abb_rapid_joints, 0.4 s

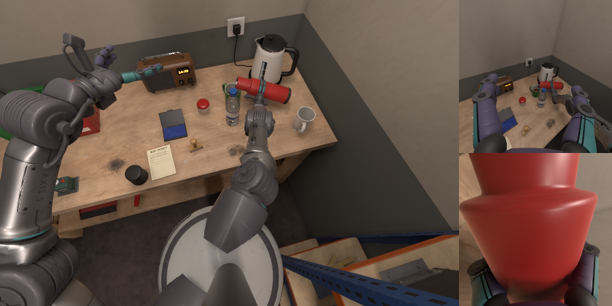R joints 53 63 31 40 0 56 17, 217 -689 951, 39 -92 0, -22 -10 97, 60, tips 0 -38 94, 8 33 96, -8 33 96. L joints 118 -8 114 62 110 43 -93, 306 -220 1397, 14 -96 -25, -99 -14 0, 83, tips 0 50 96, 8 -49 97, -8 -49 96. Torso joints 427. Camera 11 -53 1644, 21 -36 -91, -86 -50 0
T_ROB_R: MoveAbsJ [53.2,63.4,30.6,40.2,-0.3,55.7,16.9], vmax, fine, tool0;
T_ROB_R: g_MoveTo 60.1;
T_ROB_R: Set_thumb [0.0,-38.3,94.1];
T_ROB_R: Set_index [7.6,33.2,96.3];
T_ROB_R: Set_middle [-7.6,33.1,96.4];
T_ROB_L: MoveAbsJ [117.6,-7.8,113.7,61.5,110.4,43.0,-92.7], vmax, fine, tool0;
T_ROB_L: g_MoveTo 83.2;
T_ROB_L: Set_thumb [0.0,50.1,95.6];
T_ROB_L: Set_index [7.6,-49.0,96.6];
T_ROB_L: Set_middle [-7.6,-49.0,96.4];
Set_torso [427.5];

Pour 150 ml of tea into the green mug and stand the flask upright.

T_ROB_R: MoveAbsJ [53.7,63.6,30.4,40.7,-0.5,55.8,16.4], vmax, fine, tool0;
T_ROB_R: g_MoveTo 45.6;
T_ROB_R: Set_thumb [0.0,8.4,78.4];
T_ROB_R: Set_index [7.6,-2.3,86.6];
T_ROB_R: Set_middle [-7.6,-2.4,86.7];
T_ROB_L: MoveAbsJ [117.5,-7.6,113.7,61.7,110.3,43.0,-92.6], vmax, fine, tool0;
T_ROB_L: Set_thumb [0.0,49.7,95.6];
T_ROB_L: Set_index [7.6,-49.0,96.7];
T_ROB_L: Set_middle [-7.6,-48.3,96.5];
